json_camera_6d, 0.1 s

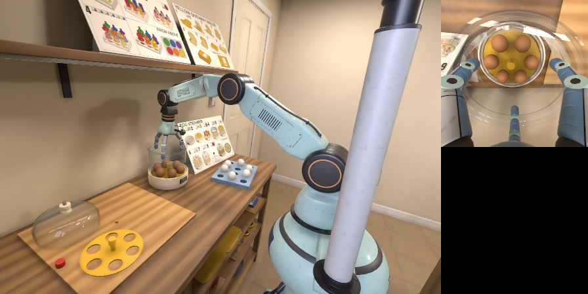R -259 16 979, -12 93 36, -86 8 -50, 130, tips 0 -72 148, 63 37 148, -63 37 148. Base. Camera 540, 8 -94 -34
{"arm": {"position": [-0.259, 0.016, 0.979], "rotation": [0.494, 0.368, -0.788, -0.861, 0.081, -0.502], "gripper": 0.130, "thumb": [0.000, -0.072, 0.148], "index": [0.063, 0.037, 0.148], "middle": [-0.063, 0.037, 0.148]}, "base": [0.000, 0.000, 0.000]}

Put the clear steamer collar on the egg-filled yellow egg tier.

{"arm": {"position": [-0.256, 0.023, 0.986], "rotation": [0.494, 0.371, -0.787, -0.861, 0.085, -0.501], "gripper": 0.142, "thumb": [0.000, -0.087, 0.143], "index": [0.084, 0.051, 0.137], "middle": [-0.085, 0.051, 0.136]}, "base": [0.000, 0.000, 0.000]}
